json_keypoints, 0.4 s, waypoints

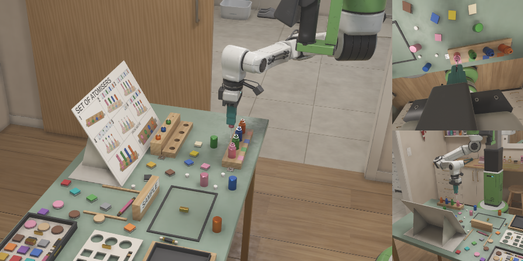R 677 -3 967, 0 0 -100, 6 -100 0, 2. Base. Camera 307 1515 1804, 27 -83 -49, -95 -32 2
{"arm": {"points": [676.8, -2.7, 1086.8, 676.6, 8.5, 966.8, 678.0, -13.9, 966.8]}, "base": [0.0, 0.0, 0.000]}

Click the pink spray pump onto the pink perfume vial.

{"arm": {"points": [671.2, -0.1, 1080.8, 671.5, 10.0, 960.7, 672.9, -10.3, 960.8]}, "base": [0.7, -0.2, 0.000]}
